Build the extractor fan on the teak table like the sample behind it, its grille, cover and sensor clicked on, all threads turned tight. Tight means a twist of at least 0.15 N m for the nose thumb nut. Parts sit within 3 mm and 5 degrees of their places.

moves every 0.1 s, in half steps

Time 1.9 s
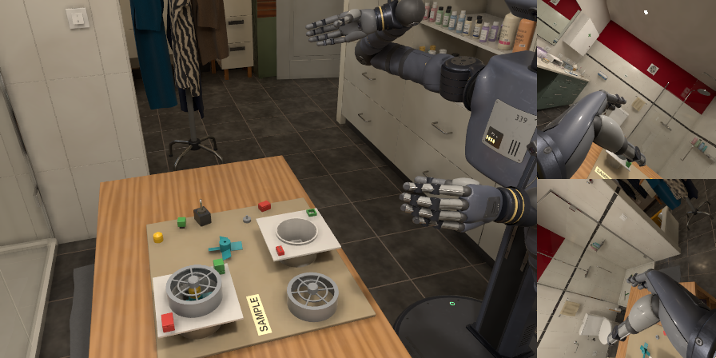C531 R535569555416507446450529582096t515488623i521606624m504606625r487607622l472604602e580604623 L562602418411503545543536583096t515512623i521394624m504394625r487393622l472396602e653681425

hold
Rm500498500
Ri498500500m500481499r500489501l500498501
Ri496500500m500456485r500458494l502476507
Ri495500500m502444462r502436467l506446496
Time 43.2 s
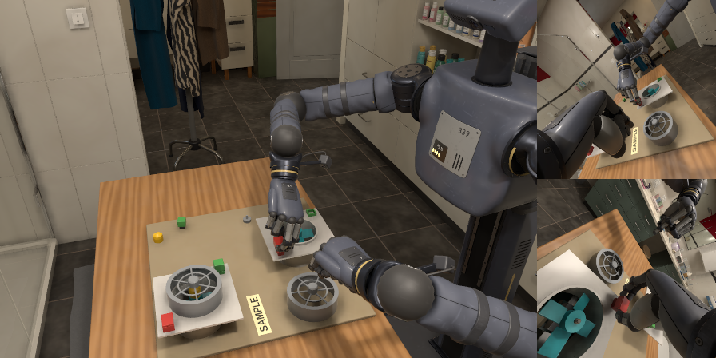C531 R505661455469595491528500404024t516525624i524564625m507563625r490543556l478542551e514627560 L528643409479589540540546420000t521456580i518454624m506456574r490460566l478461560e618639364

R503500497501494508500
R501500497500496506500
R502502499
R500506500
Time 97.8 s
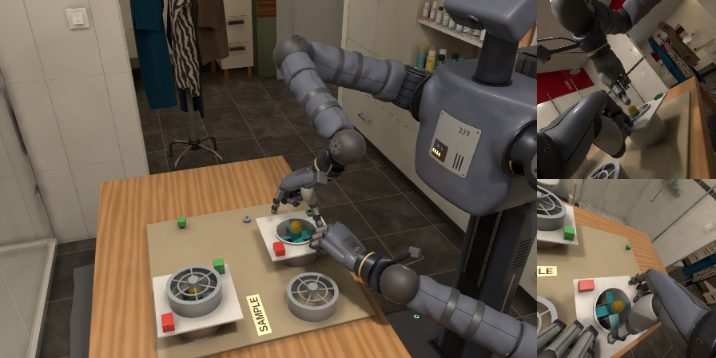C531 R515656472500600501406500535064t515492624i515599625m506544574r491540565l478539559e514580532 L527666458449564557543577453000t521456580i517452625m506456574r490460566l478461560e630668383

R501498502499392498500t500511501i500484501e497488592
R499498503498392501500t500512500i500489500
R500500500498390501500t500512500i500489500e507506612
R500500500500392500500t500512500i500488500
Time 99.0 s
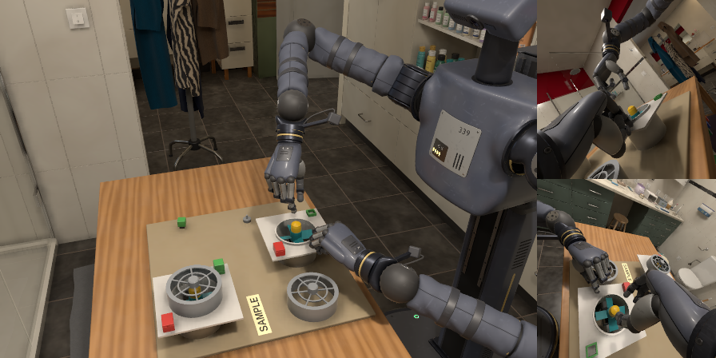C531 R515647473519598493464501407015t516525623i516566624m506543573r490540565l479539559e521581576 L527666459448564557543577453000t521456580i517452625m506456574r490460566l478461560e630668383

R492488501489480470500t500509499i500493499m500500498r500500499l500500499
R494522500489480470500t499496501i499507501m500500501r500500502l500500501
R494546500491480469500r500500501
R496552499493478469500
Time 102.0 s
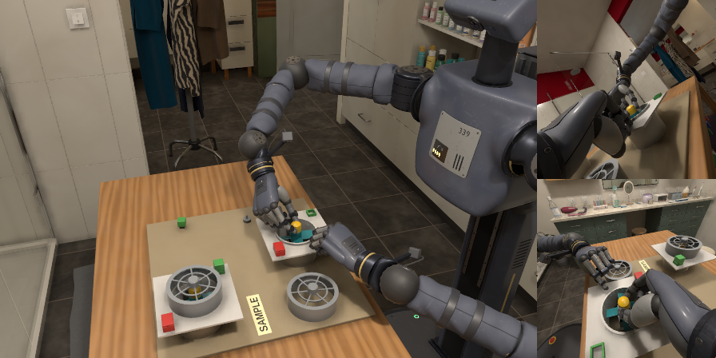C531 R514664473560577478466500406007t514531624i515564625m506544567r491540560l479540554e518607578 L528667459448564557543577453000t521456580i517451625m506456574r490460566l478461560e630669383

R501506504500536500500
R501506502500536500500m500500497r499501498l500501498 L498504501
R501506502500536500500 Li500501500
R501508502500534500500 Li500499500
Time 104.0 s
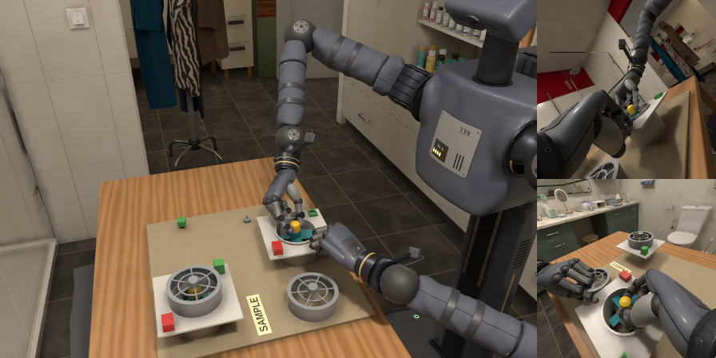C531 R514664473541576450423499436007t515532624i516563625m506545563r490543556l478542551e522581576 L527667459448564557543577453000t521456580i517451625m506456574r490460566l478461560e630668383

Li501506497
Li501507497
R497504499500500500500t505525491i504477491
R497502499500492500500t501506499i501494499 L500500500i502513495
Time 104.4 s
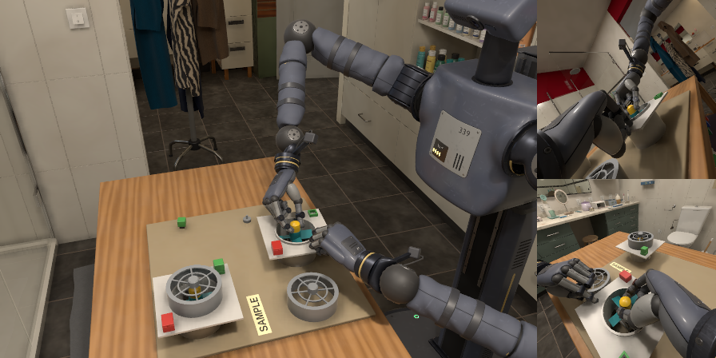C531 R514664473541576450423499436007t515531624i516563625m506545563r490543556l478542551e522582577 L527667459448564557543577453000t521456580i517452624m506456574r490460566l478461560e630668383

R496500499502488499500t500499500i500501500 L500496500
R497498499502492499500t500498500i499502500 Li501510496
Rt499498499i499503499 Li499509495
Rt500494500i500505500m500500501r500500501l500500501
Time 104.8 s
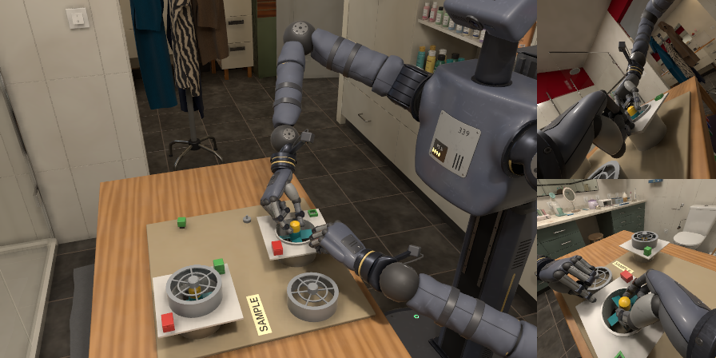C531 R514664473544576453427500431012t515528624i516566625m506545563r490543556l478542551e521582577 L527666459449564557543577453000t521456580i519458622m506456574r490460566l478461560e630668383

R500500500498496501500t500492500i500508500m500499505r500498504l501498503
R499500498498484501500t500492500i500506501m500498507r500499504l501497504 Li502507497
R497500497500474500500t500497500i499502500m500499507r500498507l500499503e494536506
R496500495502470499500m500500506l500499502
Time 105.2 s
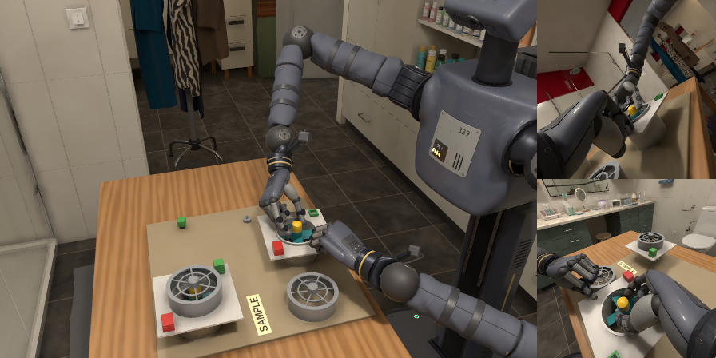C531 R514664473548576456433499426022t515520624i516573625m506543568r490541559l479540554e521587578 L527666459449564557543577453000t521456580i519461621m506456574r490460566l478461560e630668383

R497500497500470500500m500501504r500500504l500500502e491548505 Li501504498
R497500497500470500500t500501500m500500502r500500502e491554505 Li500503498
R497500499500470500500m500500502r500500502l500500502 Li500502498
R499500496500470500500e490542489 Li501505498
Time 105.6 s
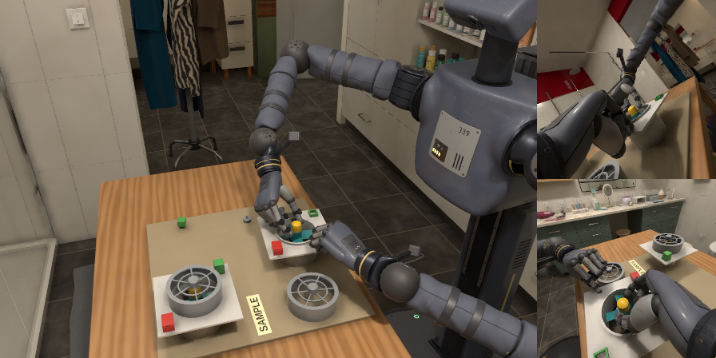C531 R514664473557577471455500411021t515521624i515572625m506543573r490541565l478540557e519596578 L528666459449564557543577453000t521456580i518459622m506456574r490460566l478461560e630667383

R498498494500470500500l500500502 Li501504498
R499500496500468500500r500500501e488538479
R499500496498472501500
R499500498499486498500l501500501 Li499503499
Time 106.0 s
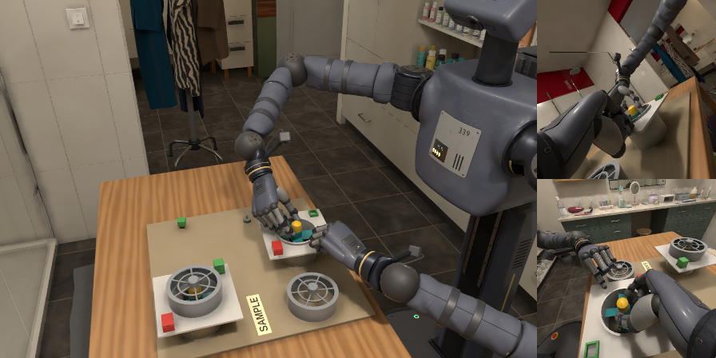C531 R514664473562577484477499403021t515521624i515572625m506543574r490540566l478539558e516604574 L527666459449564557543577453000t521456580i519459622m506456574r490460566l478461560e630668382

Li500504498
R500500500500500500500 Li499502499
Li500503498
Rt500504500i500497500
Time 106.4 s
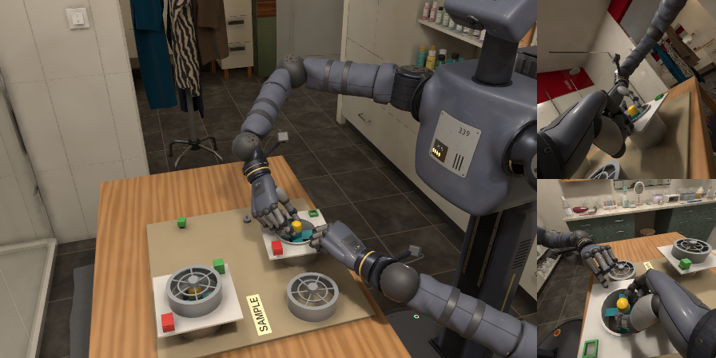C531 R514664473563576485478499402021t515521624i515572625m506543574r490540566l479539559e516605573 L528666459449564557543577453000t521456580i518458622m506456574r490460566l478461560e630667382

R501500504500502500500e501510508 Li500502499
R502500506t500504500i500497500e504512511
R501502504t500504500i500497500
Ri500497500 Li500503499
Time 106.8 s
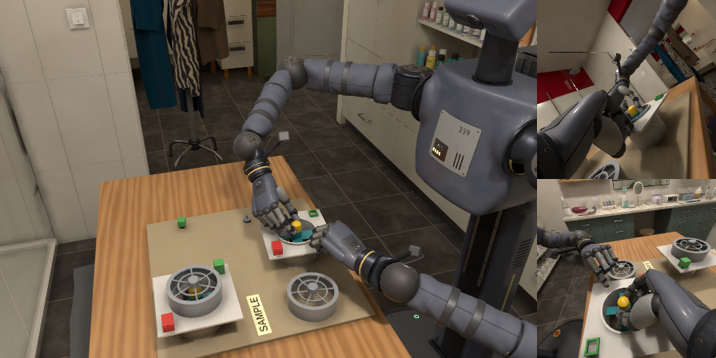C531 R514664474563576485477499403014t515526624i515569625m507543574r490540566l479539559e517606575 L528666459449564557543577453000t521456580i518458622m506456574r490460566l478461560e630667383

Rt500503500i500497500
Rt500504500i500497500
Ri500496500 Li499502499
Rt500499500 Li499501499
R500504500t500509498i501492498m500500499r500500499
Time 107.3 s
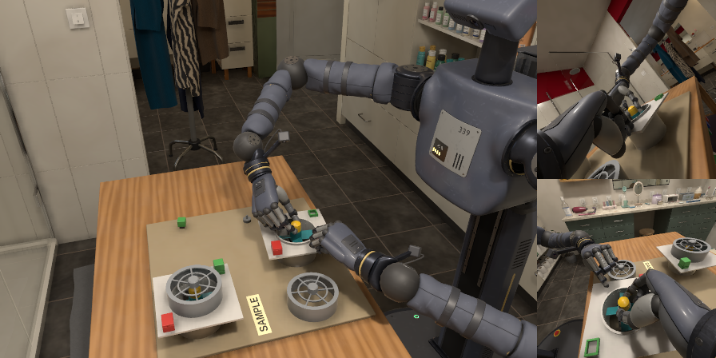C531 R514664473563576485477499403011t515528624i515566625m507543574r490540566l479539559e516606575 L528666459449564557543577453000t521456580i518457622m506456574r490460566l478461560e630667383

R500508500500504500500t502523492i503479492m500500497r500500497l500500498e501508504 L500506500i498499500
R501506502500512500500t504536484i506467485e508506516
R499504503500520500500t504537483i506467484m500500497r500500497l500500497 L498506501
R499504504500526500500i507467484m500500497r500500497
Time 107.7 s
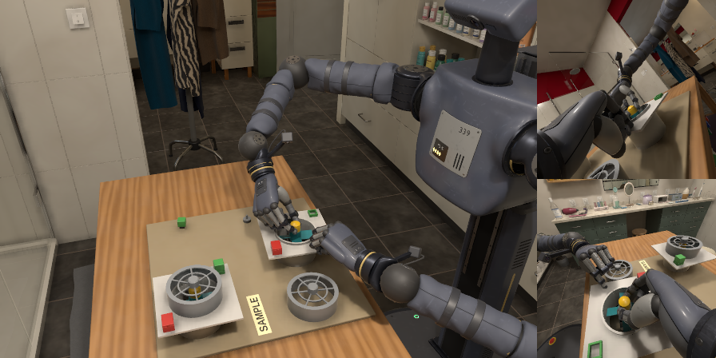C531 R514664473561576478467499406007t515531624i516564625m507543571r490540563l479540557e518607577 L528666459449564557543577453000t521456580i518455623m506456574r490460566l478461560e630668383

R499504504500528500500m500500497l501501498 Li499502499
R499504503500528500500i506466483m500500497r500500497l501501498
R499504503500524500500m500500497r500500497l501501498 Li500503498
R498504501500514500500 Li500504498
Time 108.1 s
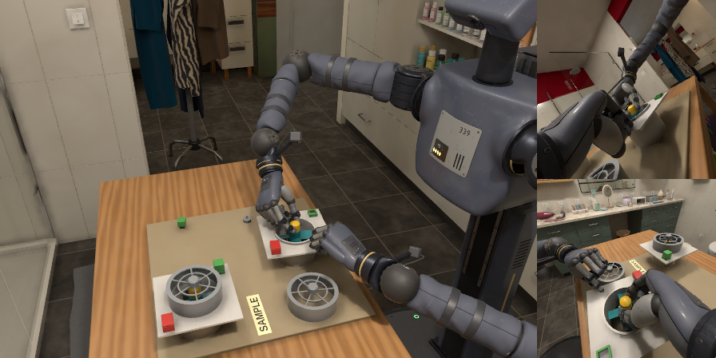C531 R515664474556576468451499413006t512532623i516564625m507543567r491540560l479541554e520604582 L527667459448564557543577453000t521456580i518454623m506456574r490460566l478461560e630668383

Rt508535484m500500497r500501497l500500498
Li499503499
Li500504498
R498504501500506500500m500501498r499501498l500501498 Li500505498
R499504503500516500500 Li500506497
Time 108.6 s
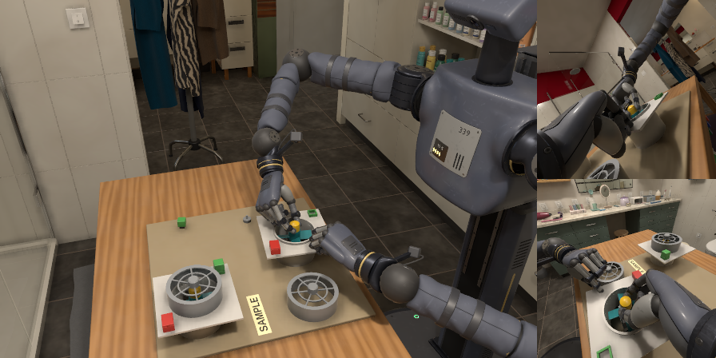C531 R514664474556576467450499413006t513532623i516564625m507543565r491541557l479541552e521603583 L527667459448564557543577453000t521456580i518454623m506456574r490460566l478461560e630668383

R499504503500522500500
R499504503500516500500 Li501507497
Rt509535483m500501499r500501500
Li501507497
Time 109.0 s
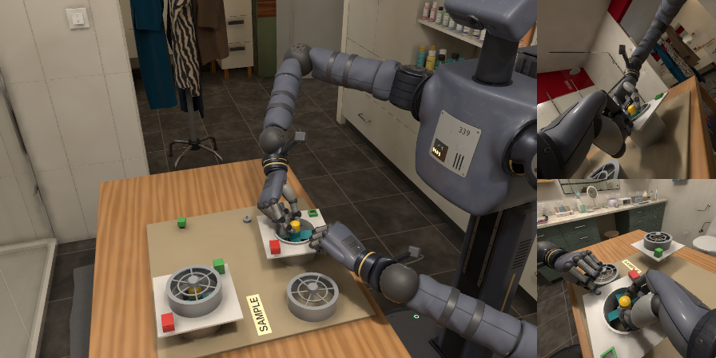C531 R514664474552576462441499419008t513532623i516564625m507545562r490542556l479542551e521599584 L527666459448564557543577453000t521456580i518456623m506456574r490460566l478461560e630668383

Li502509496
Rt510542477i508460477
R497504499500502500500t511545474i509457474 Li502509496
R497504499500506500500t511545473i509457473
R500504500500512500500i509456473
R500504500500516500500
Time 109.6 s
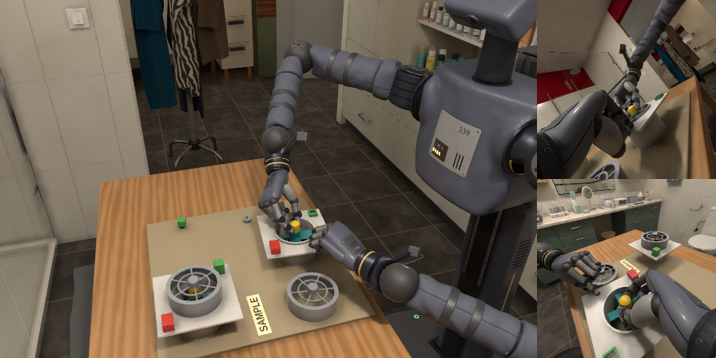C531 R514664474550576459438499422007t513533623i516565625m507545562r490543556l479542551e522597584 L527666459448564557543577453000t521456580i518457623m506456574r490460566l478461560e630668383

R499504498500518500500
R497504499500516500500t512542475i509454472
R496504499500510500500
hold
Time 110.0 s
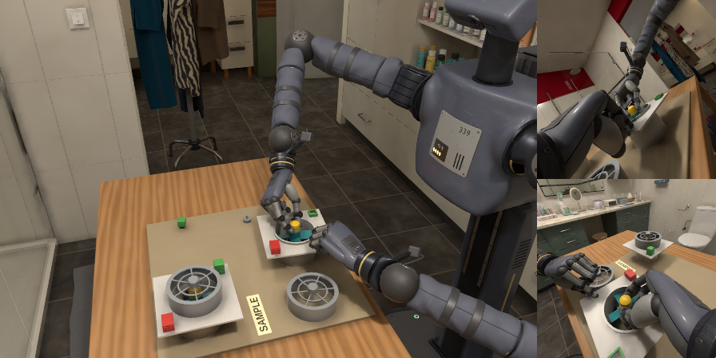C531 R515664474546576455431499428006t512535622i516566625m507545562r490543556l479542551e522589582 L527666459448564557543577453000t521456580i518457623m506456574r490460566l478461560e630668383

hold
R496502495500494500500t510529487i505467485 L500502500
R496500495500488500500t502507498i500491498 L502500499
R494498500500492500500t500499500i500501500 L500498500
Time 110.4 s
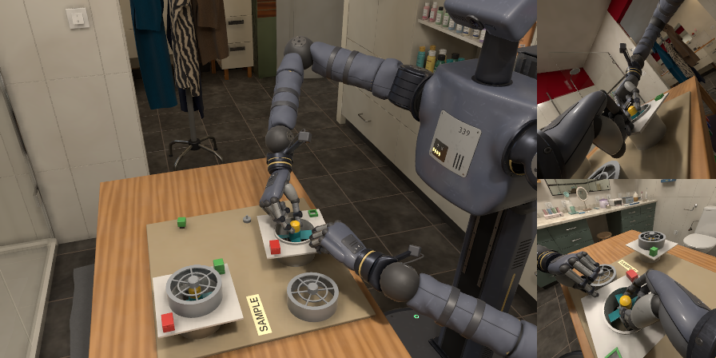C531 R514664474549576458435499424008t511533623i516566625m507545562r490543556l479542551e522594583 L527666459449564557543577453000t521456580i518459622m506456574r490460566l478461560e630667383

R496494499t500499499i501503500 L500496500
R499484498t501498500i501504500 L502494499i501504498
R499472498t501494500i500505500m500500501r500500501l500500501 L502494499
R500464500t502486501i499509500m500499505r500500503l500499503 L500496500i500501499
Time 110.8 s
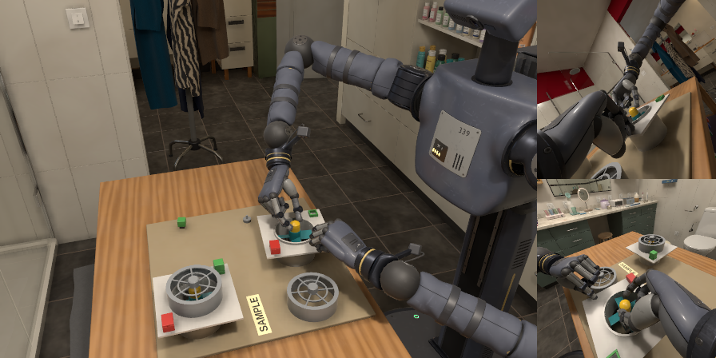C531 R514661474549576458435499424013t512529623i517570625m507545562r490543556l478542551e523594584 L528665459449564557543577452000t521456580i519462620m506456574r490460566l478461560e630667382

R500462500t503486501i499506500m500498507r500499503l501497504 Li498494503
R500476500t502492501i499502500m500498507r500498507l501498505 Li498492504
Rm499500506l500499502 Li498492504
Rt501501501m499500505r500500504l500500502 Li499496501
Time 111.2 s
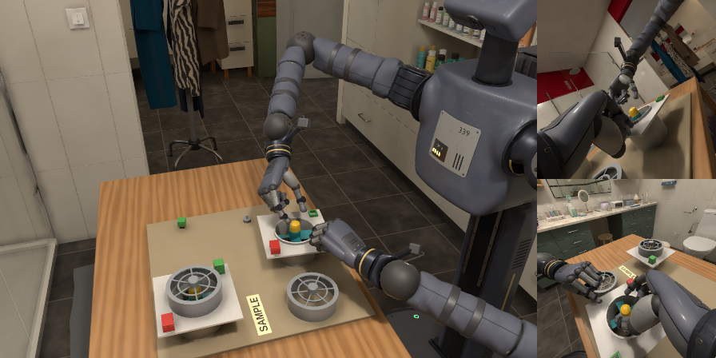C531 R514656474549576458435499424027t514518624i515575625m506543571r490540563l479539556e524592585 L527665459449564557543577452000t521456580i518454624m506456574r490460566l478461560e629667382

Rr500500502l500500502
Rm500500502r500500502
Rt500497501i500505501m500500505
Rt500488502i502514502m499503521l500500502
Rt500477500i506524500m499523542
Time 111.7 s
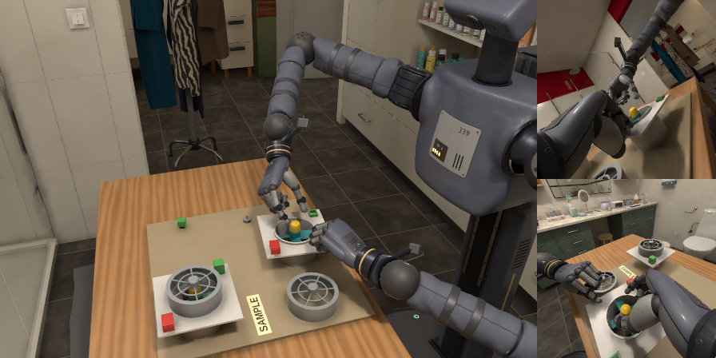C531 R514656474549576458435499424032t515514626i516581627m506543580r490540566l478539558e524592586 L527665459449564557543577452000t521456580i518455624m506456574r490460566l478461560e629667382

Rt500474497i506522498m499555545
Ri504516497m501554530
Ri504508498m501542509
Rm501519500
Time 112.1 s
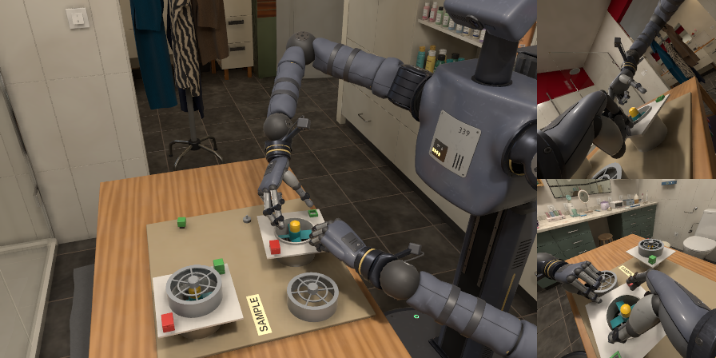C531 R514656474549576458435499424096t515489623i522604624m506598626r490540566l478539559e524592586 L527665459449564557543577452000t521456580i518455624m506456574r490460566l478461560e629667382

hold
hold
hold
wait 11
R487502505503496503500t500514502i500488501m500492500
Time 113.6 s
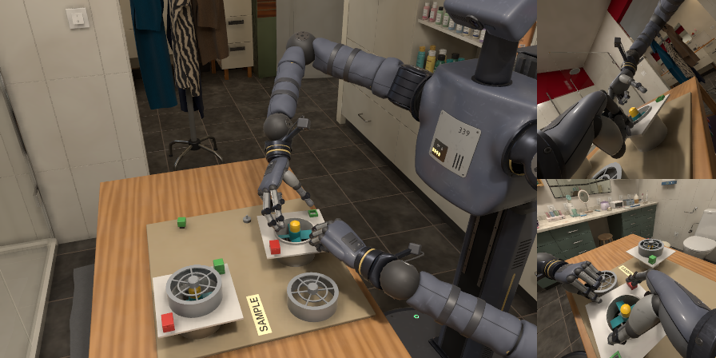C531 R514656474549576458435499424096t515488623i524605624m506607625r490540566l478539559e524592585 L527665459449564557543577452000t521456580i518455624m506456574r490460566l478461560e629667382

R471504508508492510500t500519502i500484501m500488500
R454508514512486515500i500486500m500488500e494500489
R442510517514482521500t500512500i500488500m500488500e491504486
R437508519515482524500t500511500i500488500m500488500e490506484
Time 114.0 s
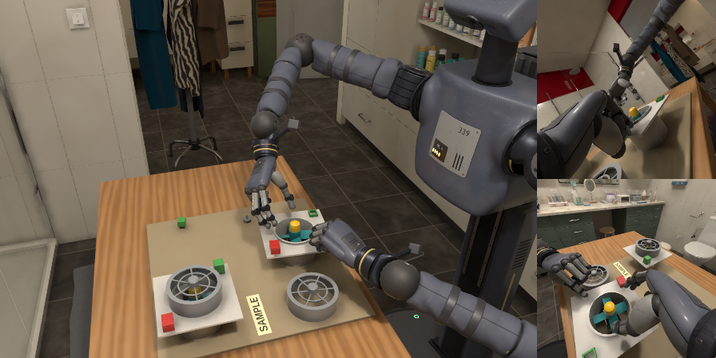C531 R504658477544584469443499418068t515507625i524588625m506593625r490540566l478539559e522593584 L527665459449564557543577452000t521456580i518455624m506456574r490460566l478461560e629667382

R435510519515482524500t500506500i500494500m500488500e489504481
R435510519513480525500t500505500i500495500m500489500e488504479
R435510519513480525500i500497500m500495500e488506479
R435510521511480526500t501503500e492502484
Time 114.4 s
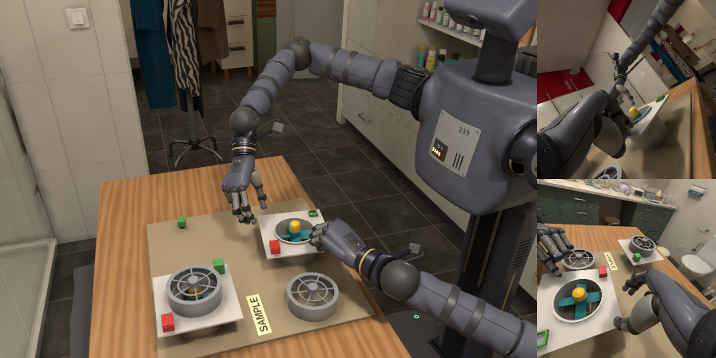C531 R489660483531594485456500410050t515514624i524580625m506580625r490540566l478539559e520594580 L527665459449564557543577452000t521456580i518455624m506456574r490460566l478461560e629667382

R435510521510480528500t502518497i499490499m500493498r500500498l501500498
R435512521510482528500t501505499i500497500m500496499r499500500l501500500
R437512521510482526500t500497500i500502500m501500500r500500501
R437512521508480527500l500500501
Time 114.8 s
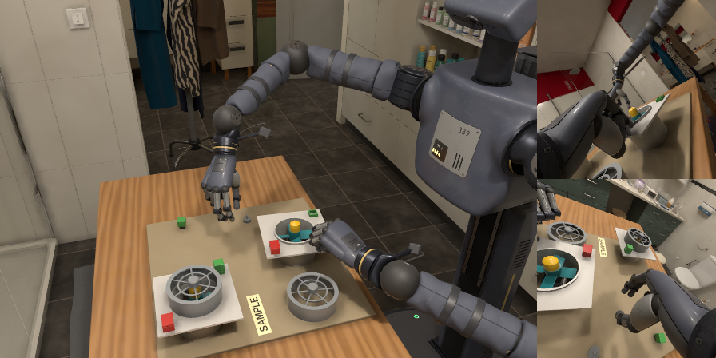C531 R475663488512599495470499405038t516522623i524575625m506576624r490540565l479539559e518596576 L527665459449564557543577452000t521456580i518455624m506456574r490460566l478461560e629667382

R436512523506480530500
R436512523506480530500
R438514522506480528500
R438516522504482528500e494514489
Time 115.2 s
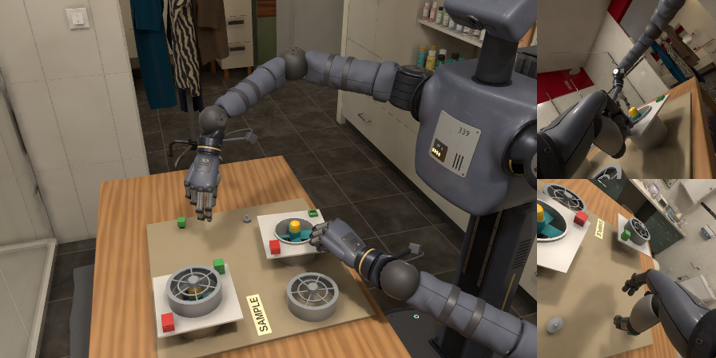C531 R460666493491600501485500401047t515516624i524578625m507578625r490540566l479539559e516600574 L527665459449564557543577452000t521456580i518455624m506456574r490460566l478461560e629667382

R436516523502482529500
R438516522499480528500
R444518522501482527500
R456518518500486523500
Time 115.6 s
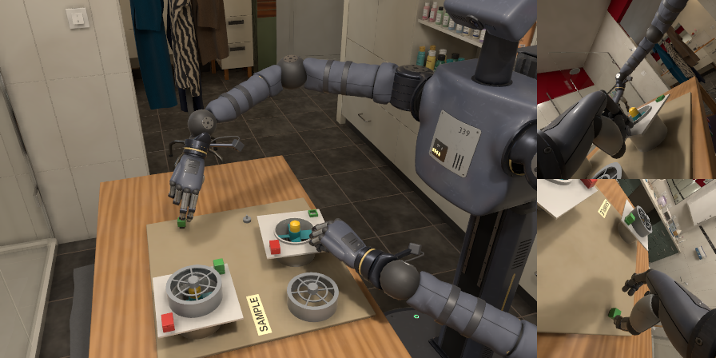C531 R445670499471596500500499400047t515516624i524578625m507578625r490540566l479539559e515605572 L527665459449564557543577452000t521456580i518455624m506456574r490460566l478461560e629667382

R470516511499490515500
R485510505499494509500
hold
hold
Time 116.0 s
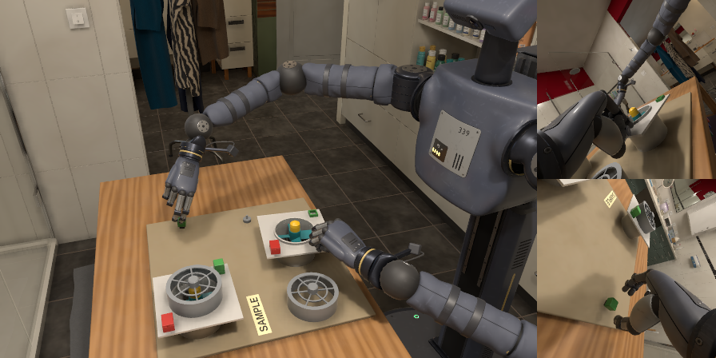C531 R441672500463593497505499400047t515516624i524578625m507578625r490540566l479539559e515609572 L527665459449564557543577452000t521456580i518455624m506456574r490460566l478461560e629667382

hold
R503510501t500506500i500495500m500496500
R503522501
R503532501m500496500
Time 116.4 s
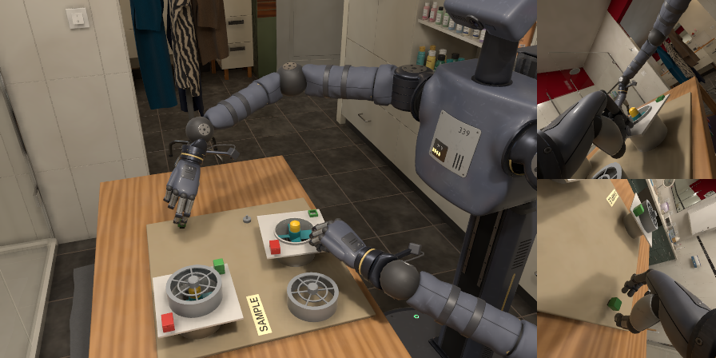C531 R441675500463593497505499400039t515521624i524574625m507575625r490540566l479539559e515610572 L527665459449564557543577452000t521456580i518455624m506456574r490460566l478461560e629667382

R500534500t500504500i500496500m500496500
R500528500t500503500i500496500m500496500
R500518500t500503500i500496500m500496500
R502508499t500503500i500496500m500496500e499498498
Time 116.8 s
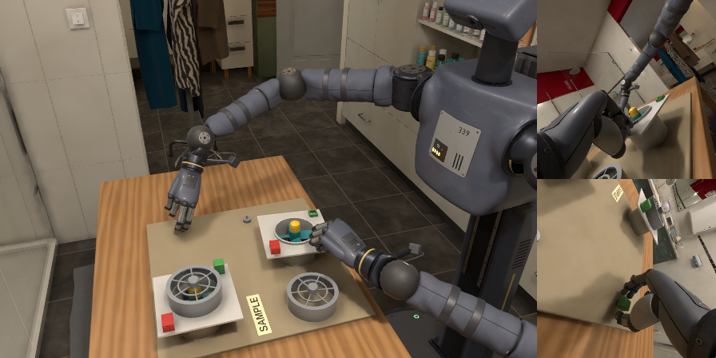C531 R441681500463593497505499400031t515524624i524570625m507570625r490540566l479539559e515613571 L527665459449564557543577452000t521456580i518455624m506456574r490460566l478461560e629667382

Rt500504500i500496500m500496500
Ri500496500m500496500
R500500500t499504500i500496500m500496500
Rt499504500i500496500m500496500
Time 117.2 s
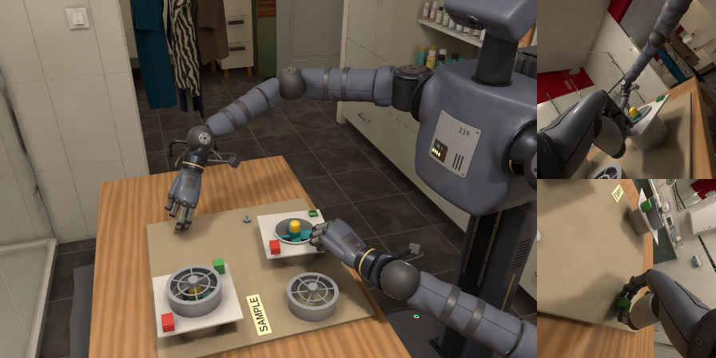C531 R441680500463593497505499400022t515528624i524565625m507565625r490540566l479539559e515612571 L527665459449564557543577452000t521456580i518455624m506456574r490460566l478461560e629667382

Rt500504500i500496500m500496500
Rt500504500i500496500m500496500
Rt500499500i500498500m500501500 L500498500
Rt501508498i499497499m499497499r500500499 L500482500
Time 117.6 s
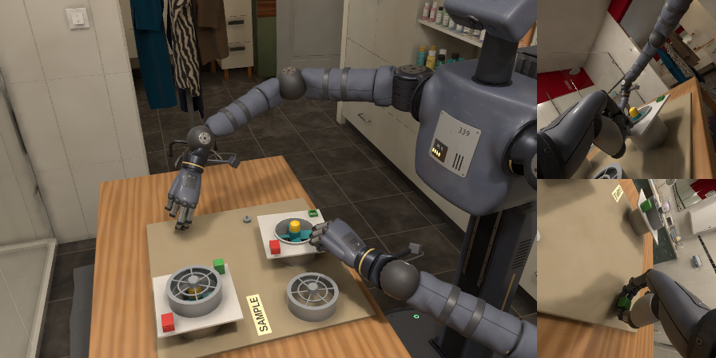C531 R441680500463593497505499400019t515529625i524562625m507563625r490540566l479539559e515612571 L527665459449564557543577452000t521456580i518455624m506456574r490460566l478461560e629667382

R500498500t502516495i499494498m499494497r500500497l500500497 L497466499497500499500
R509484501t502522492i498491497m499490496l501500497 L478456499490500491500
R525468497t502520493r500500497 L456454497483500483500
R552460496500498500500t502520493i498489496m500490496r500500497l501501497 L435464491477500478500
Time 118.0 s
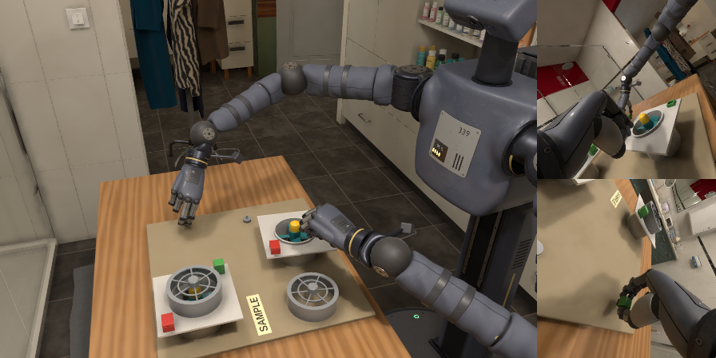C531 R445676500463593497505499400016t515532624i523563625m506563625r490540563l479539557e516610573 L521655458455573550549568445000t521456580i518455624m506456574r490460566l478461560e619661378

R580460492500496500500 L424482491474500475500
R597460491499496498500r500500497 L423496492472500476500
R600464489499496498500i499490497r500500497l500500498e528454547 L427506492472500476500
R602468489500494500500e524458538 L447516494478500480500
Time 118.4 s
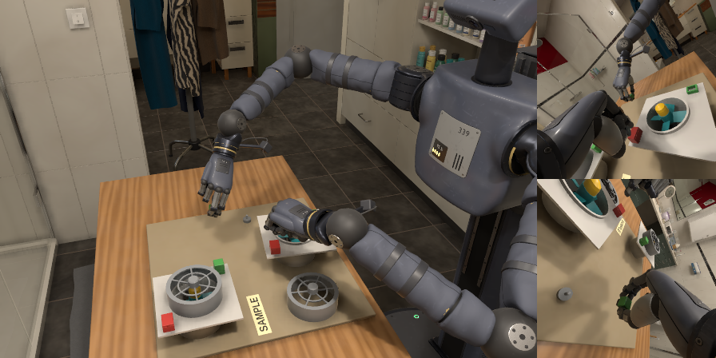C531 R466668497463593496508499400016t515532624i523562625m507563625r491540559l479540554e522601584 L505656456470589534559545434000t521456580i518455624m506456574r490460566l478461560e596652381

R602468489r500501497l500500498e526466535 L469522496484500486500
R605470490499496498500e524476530 L487518498
R605472490499496498500e524482530 L498508501497498499500
R605474490499496498500t501519493r499501499l500501499e521482524
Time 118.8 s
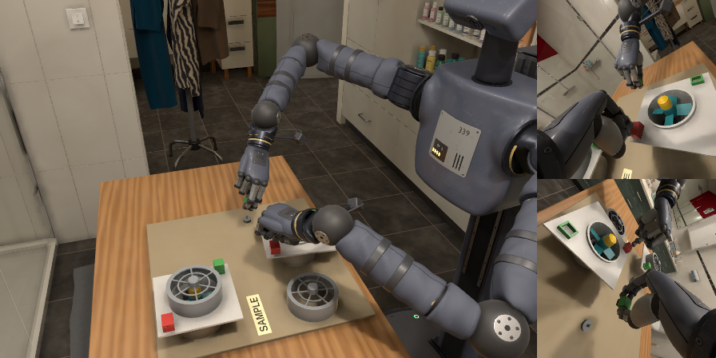C531 R489661495463593494511499401016t515532624i523562625m507563625r491541557l479540552e527595592 L502659456474592529562539432000t521456580i518455624m506456574r490460566l478461560e591649383

R605478490501496497500
R605480490501496497500 L499500498
R604484488500496500500r500501499l500501499 L499500498
R604494488500496500500
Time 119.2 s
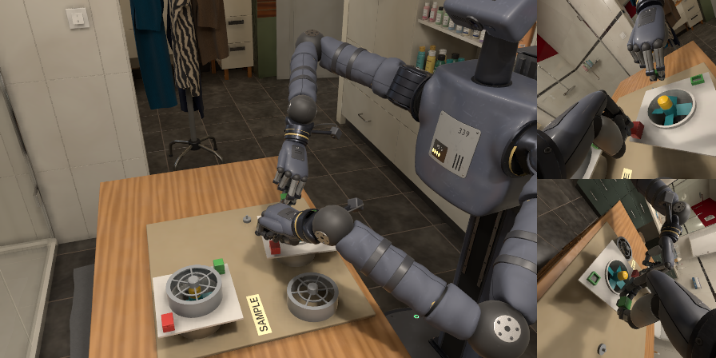C531 R512657492463593494514499401016t515532624i523562625m507563625r490542556l478541551e531593595 L502659455474592529562539432000t521456580i518455624m506456574r490460566l478461560e591650383

R598502490499496498500
R573516491499496498500
R545528494
R520522497
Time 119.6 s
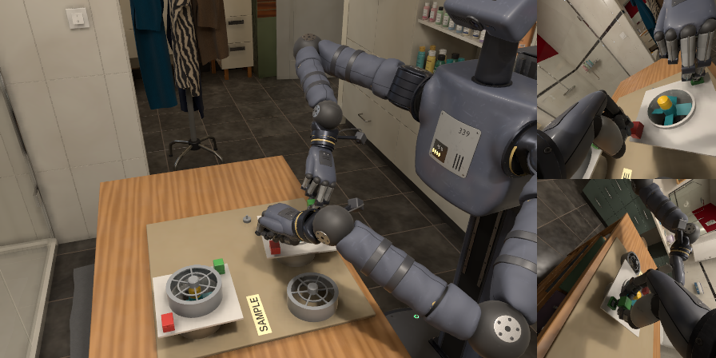C531 R526660490464593493517499401016t515532624i523562625m507563625r490543556l478542551e529596594 L502659455474592529562539432000t521456580i518455624m506456574r490460566l478461560e591650383

hold
R502502499
hold
R500500500
hold
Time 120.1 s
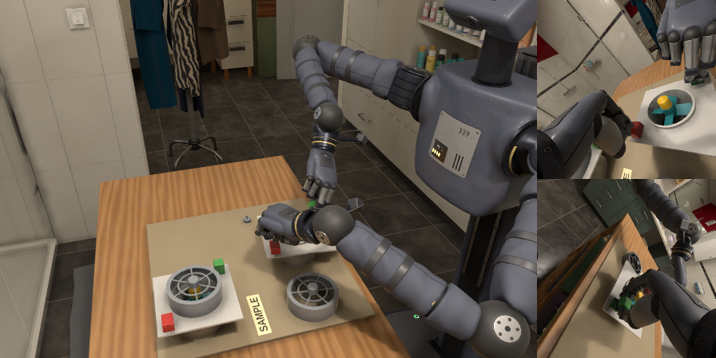C531 R527662490464593493517499401016t515532624i523562625m507563625r490543556l478542551e529596593 L502659455474592529562539432000t521456580i518455624m506456574r490460566l478461560e591650383

hold
R501496504496500499500
R500494506494502500500 L502502499
L503504501
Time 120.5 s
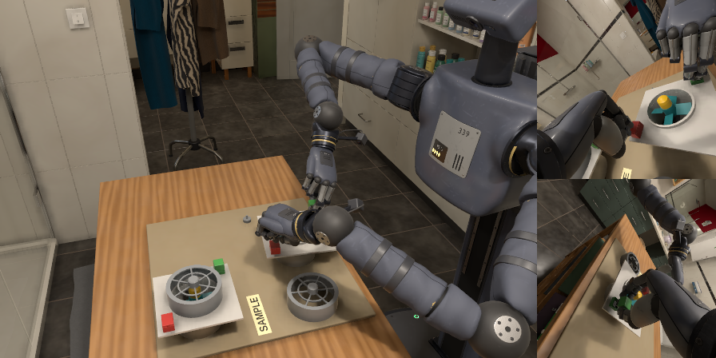C531 R526661491464593490516496401016t515532624i523562625m507563625r490543556l478542551e530597596 L503660455474592529562539432000t521456580i518455624m506456574r490460566l478461560e591650383

R501502502 L501504502
R500506500 L500506500
R500508500 L499508498
R500510500 L500506500
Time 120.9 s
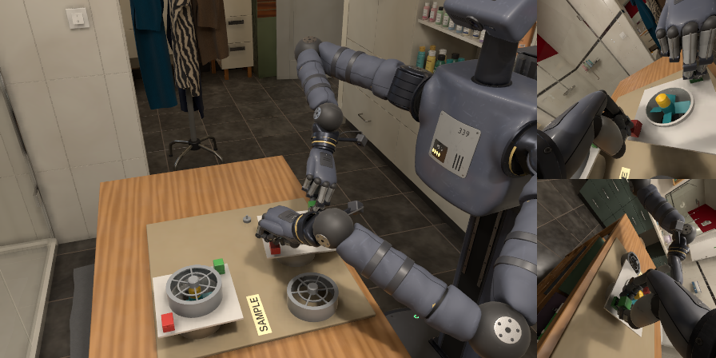C531 R526662491464593490516496401016t515532624i523562625m507563625r490543556l478542551e530598596 L502661455474592529562539432000t521456580i518455624m506456574r490460566l478461560e592650383

R502510499 L500504500
R500508500
R500506500
hold
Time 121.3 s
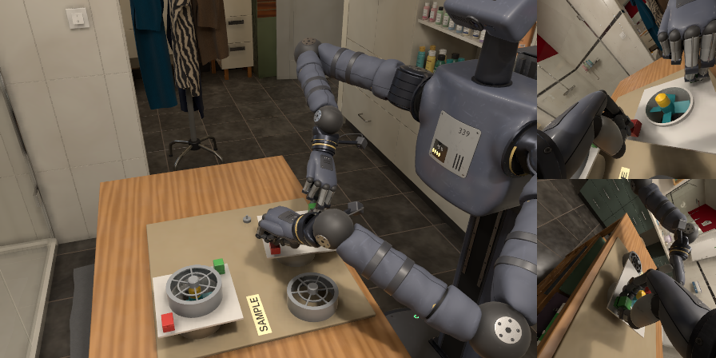C531 R527664491464593490516496401016t515532624i523562625m507563625r490543556l478542551e530599595 L502661455474592529562539432000t521456580i518455624m506456574r490460566l478461560e592651383

Li500497501
hold
hold
R499506498500502500500t502526490i498486495m499487495 L500506500i499496501
R499510498500504500500t502527489i498485494m499486494e494500496 L500510500
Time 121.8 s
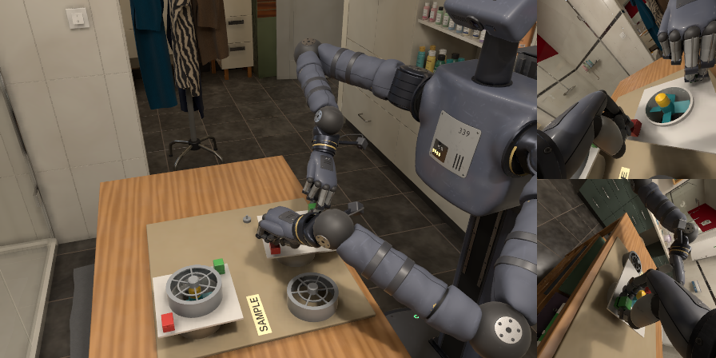C531 R527664490464593490515496401015t514532624i523562625m507563625r490543556l478542551e530599595 L503661455473592529562539432000t521456580i518454624m506456574r490460566l478461560e592651383

R500514500t503528489 L500512500
R498520501 L498516501i499495501
R498524501 L498516501
R496528501t506529488i498487496 Li499495502
